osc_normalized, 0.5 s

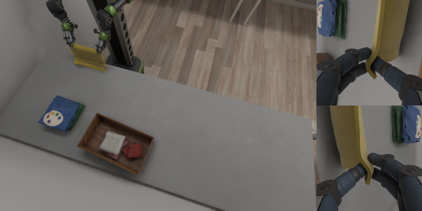R 293 -113 950, 73 26 -63, 66 0 75, 0, tips 0 -7 147, 12 6 148, -12 5 148. L 295 118 950, 73 -26 -63, -66 0 -75, 0, tips 0 9 146, 12 -5 148, -12 -7 146. Base. Camera 887 732 1835, -33 -9 -94, -28 96 1

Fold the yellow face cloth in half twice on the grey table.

[0.049, -0.004, 0.241, 0.003, 0.006, 0.001, 1.00, 0.000, 0.000, 0.000, 0.000, 0.000, 0.000, 0.000, 0.000, 0.000, 0.042, -0.001, 0.240, 0.001, 0.000, 0.000, 1.00, 0.000, 0.000, 0.000, 0.000, 0.000, 0.000, 0.000, 0.000, 0.000, 0.000, 0.000, 0.000]
